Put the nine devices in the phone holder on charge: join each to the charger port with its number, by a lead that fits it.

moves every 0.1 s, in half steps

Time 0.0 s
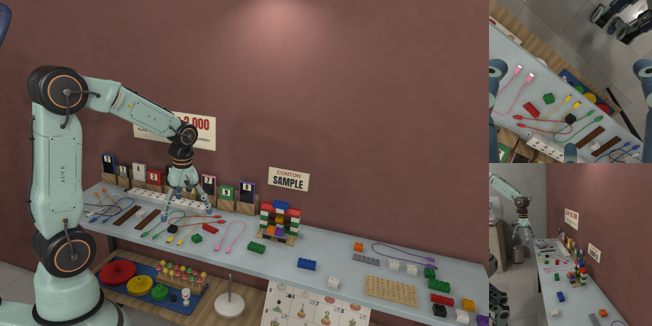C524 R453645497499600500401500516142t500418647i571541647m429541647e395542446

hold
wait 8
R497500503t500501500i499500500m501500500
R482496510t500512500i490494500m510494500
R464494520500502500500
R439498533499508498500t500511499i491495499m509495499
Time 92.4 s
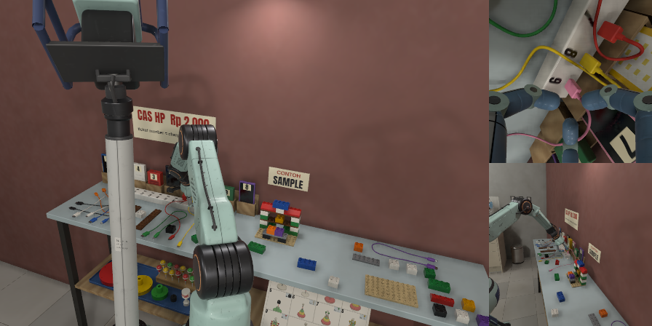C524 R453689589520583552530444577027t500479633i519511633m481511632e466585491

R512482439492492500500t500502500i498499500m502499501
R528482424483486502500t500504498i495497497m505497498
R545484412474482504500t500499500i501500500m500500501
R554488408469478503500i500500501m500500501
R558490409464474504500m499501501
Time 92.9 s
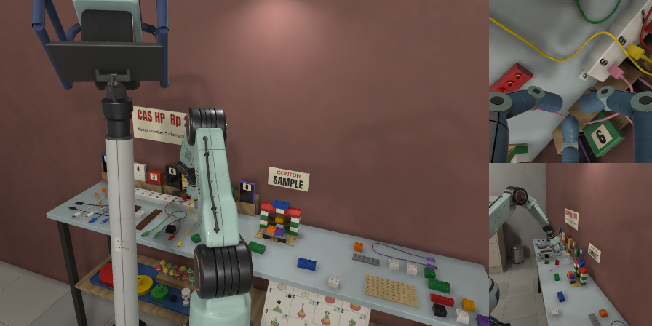C524 R462684568512591540519458589021t500481632i516509631m484509632e474570480

R559492413462474503500
R566496411460472505500
R569500407460470505500
R570506412464472504500
R567512417467476502500
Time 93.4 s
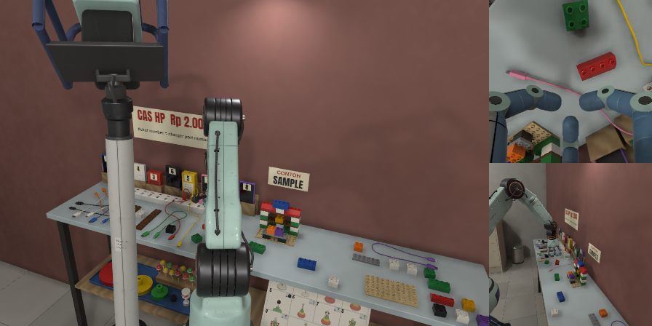C524 R479684543502599510495490599022t500481632i516510633m483510632e485562473

R554518435475484502500
R543524448483488502500
R528528468
R517528481496498499500
R506518491
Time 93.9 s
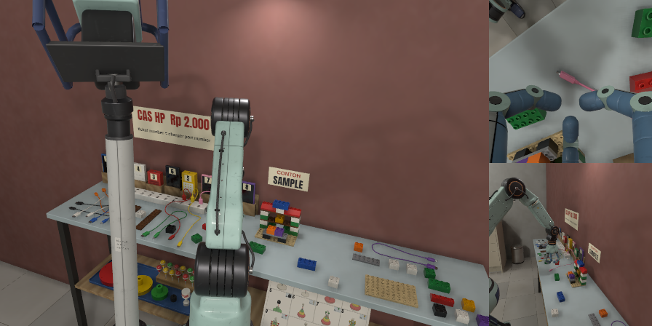C524 R489690531501600497486503599022t500481632i516510633m483510632e490563474

R502506499
hold
hold
Rt500507503
Rt500506506
Rt500512499
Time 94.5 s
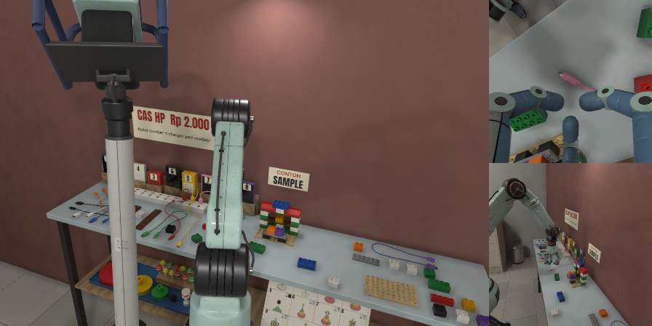C524 R489691530501600497486503599019t500485635i516510633m483510632e490563474

Rt500516492
Rt500516491
Rt500515490
Rt500514489
Rt500513488
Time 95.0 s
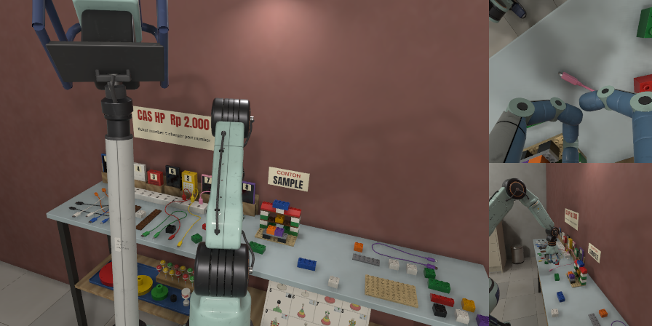C524 R489691530501600497486503599014t500507624i516510633m483510632e490563474

Rt500512487
Rt500511487
Rt500510487
Rt500509488
R500504498498500500500t500506492
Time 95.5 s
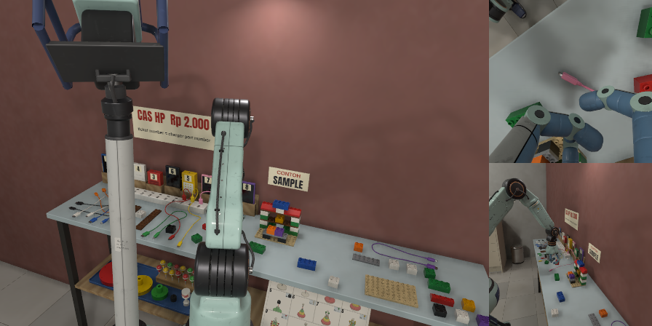C524 R489691530501600497486503599025t500524604i516510633m483510632e490563474

R497524493492500500500
R497546487484500498500
R497556487480500497500t500501500
R496556489480500497500t500501501
R497546493486498499500t500501502
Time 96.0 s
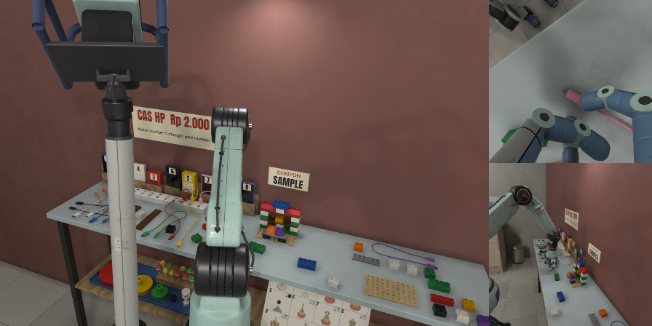C524 R489702527503599483486517598028t500528600i516510633m483510632e489572483

R500532498492498500500t500500501
R504516499496500499500t500499498
R506506499
R508496502
R510490502
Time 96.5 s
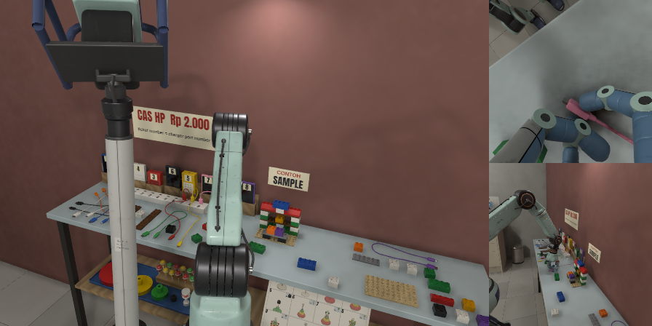C524 R490706527503598479486521597028t500527599i516510633m483510632e489576487

R512490501
R514492501
R514494501t500501501
R514498503t500501502
R514502503t500501502
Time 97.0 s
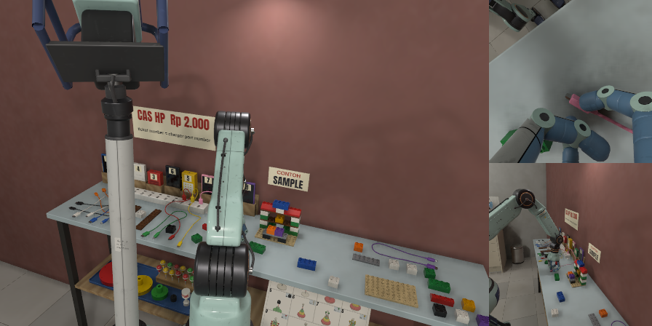C524 R493704527503598479486521597028t500528600i516510633m483510632e491575486

R514504501
Rt500499498
R504500501
R500490500
R500478500
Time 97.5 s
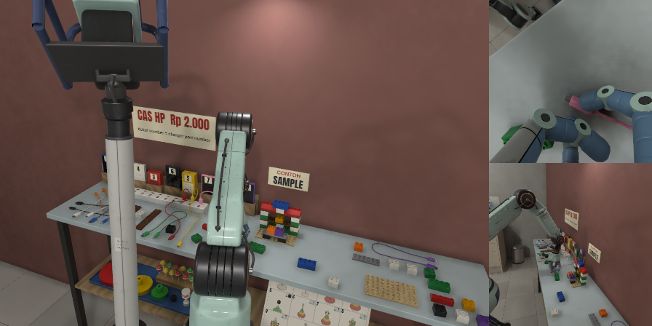C524 R495704528503598479485521597028t500527599i516510633m483510632e492575486

R500482500
Rt500500501
hold
Rt500501502
R500498500t500490514i497498500m503498500
